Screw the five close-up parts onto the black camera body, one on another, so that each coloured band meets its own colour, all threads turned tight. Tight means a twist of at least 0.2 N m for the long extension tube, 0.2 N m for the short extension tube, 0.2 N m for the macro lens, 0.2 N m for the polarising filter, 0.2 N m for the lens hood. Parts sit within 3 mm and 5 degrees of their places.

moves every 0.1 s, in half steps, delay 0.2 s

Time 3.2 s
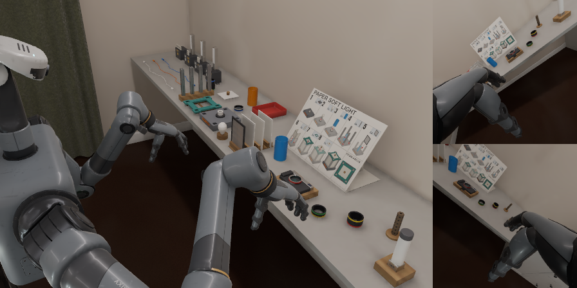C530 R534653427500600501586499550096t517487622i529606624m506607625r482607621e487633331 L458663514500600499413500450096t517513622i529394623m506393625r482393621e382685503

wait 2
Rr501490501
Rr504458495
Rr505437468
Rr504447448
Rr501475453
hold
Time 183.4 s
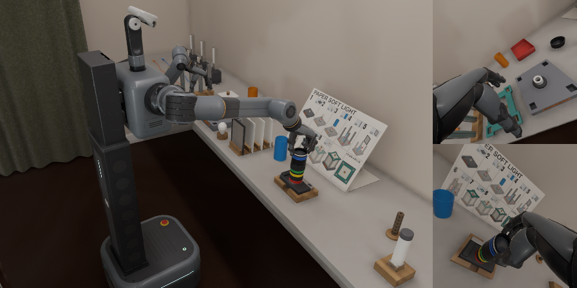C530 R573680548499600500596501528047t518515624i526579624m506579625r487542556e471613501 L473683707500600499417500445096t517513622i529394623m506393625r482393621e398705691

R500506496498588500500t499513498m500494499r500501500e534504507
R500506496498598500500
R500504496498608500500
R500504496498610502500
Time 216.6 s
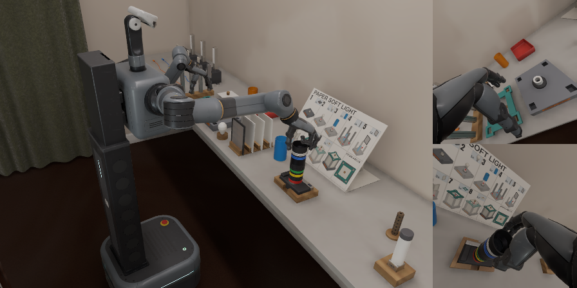C530 R573674548499600499594501533062t517508624i527586625m506586625r487540565e470618500 L473683707500600499417500445096t517513622i529394623m506393625r482393621e399705691

R500498502500410498500
R500498502500402498500
R500498502500396498500
R500498502500392498500
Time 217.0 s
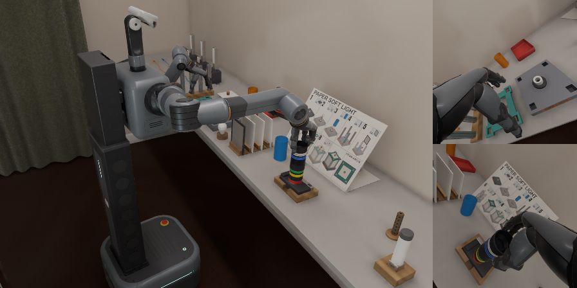C530 R573674547500600499560501580062t517508624i527586625m506586625r487540566e476620501 L473682707500600499417500445096t517513622i529394623m506393625r482393621e399705691

R500498502500390498500
R500498502498390498500
R500500502498390500500e587476585
R500500502498390500500
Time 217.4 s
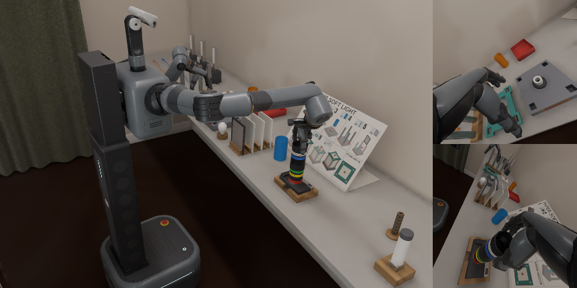C530 R574674547501600500474500597062t517508624i527586625m506586625r487540566e499615515 L473682707500600500417500445096t517513622i529394623m506393625r482393621e398705691

R500498500496392498500
R498502498496398500500
R498502498496408500500e527496543
R498502498496438500500
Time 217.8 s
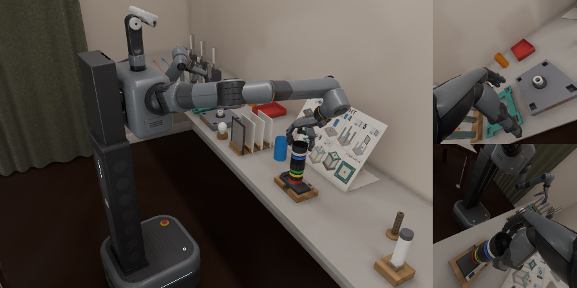C530 R574674548501600501416500555062t517508624i527586625m506586625r487540567e511613527 L474683707500600500417500445096t517513622i529394623m506393625r482393621e398705691

R498500500496472500500
hold
hold
R500500498
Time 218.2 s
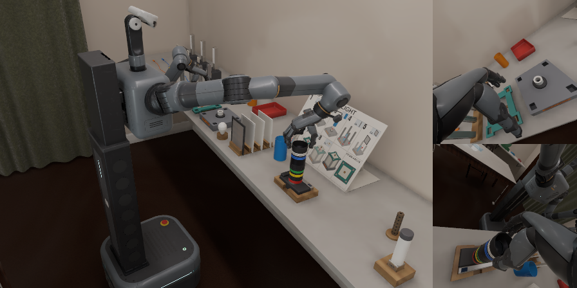C530 R574674548500600501401500511062t517508624i527586625m506586625r487540567e514612533 L473683707500600499417500445096t517513622i529394623m506393625r482393621e398705691

hold
Rt500504500i500496500m500497500
Rt500505500i500495500m500495500
Rt500505500i500495500m500495500
Rt501500500i500495500m500495500
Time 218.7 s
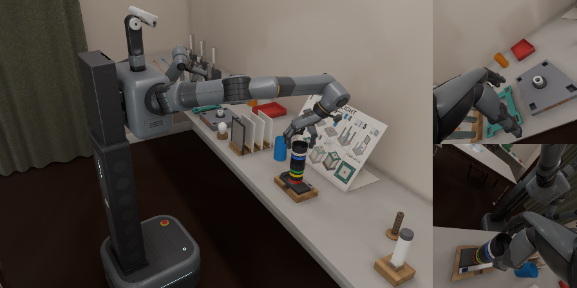C530 R574674547500600500401500510059t517509624i527584625m506584625r487540567e514612533 L473683707500600499417500445096t517513622i529394623m506393625r482393621e398705691

Rt500499500i500495500m500499500
Ri500495500
Rt500505500i500499500m500498500
Rt500511500i500498500m500496499r500500498
Rt501516499i500496500m500494499r500500497
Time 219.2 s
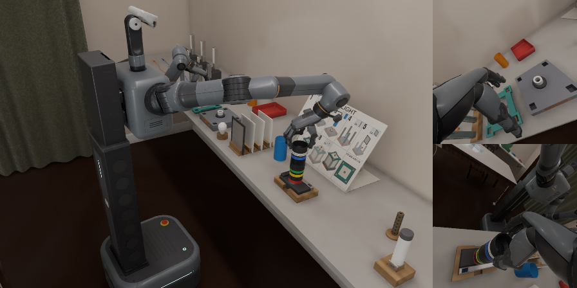C530 R573674547500600500401500511054t517510624i527579625m506581625r487540566e514612532 L473683707500600499417500445096t517513622i529394623m506393625r482393621e398705691

Rt501514499i500494500m500494499
R500500500500508500500t501514498i499493499m500492498r500500497
R500500500500536500500r500500497
R500500500502568500500
R500500500502590502500t501513499m500492499r500500497
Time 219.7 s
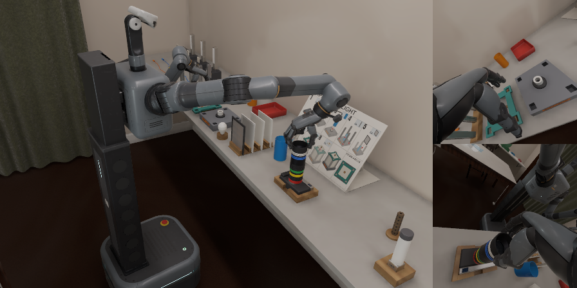C530 R574674547500600500401500517051t517512624i526579625m506581625r487540563e514613532 L473683707500600499417500445096t517513622i529394623m506393625r482393621e398705691

R500500498502602502500
R500500498500608502500
R500500498502610502500r500501498
R500502498502610500500
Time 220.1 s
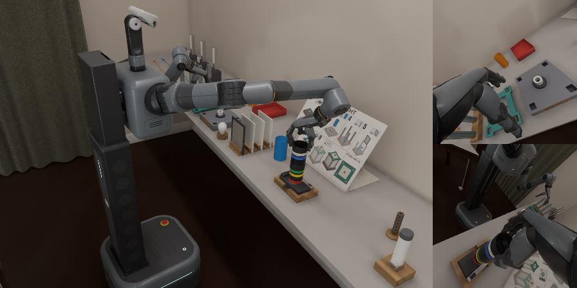C530 R573674547500600500428500569051t516513623i527580625m506581625r487540560e509613524 L473683707500600499417500445096t517513622i529394623m506393625r482393621e398705691

R500502496500610500500e408528425
R502504496500610502500r500501499
R502506498502608502500
R500506496500602500500e423516465
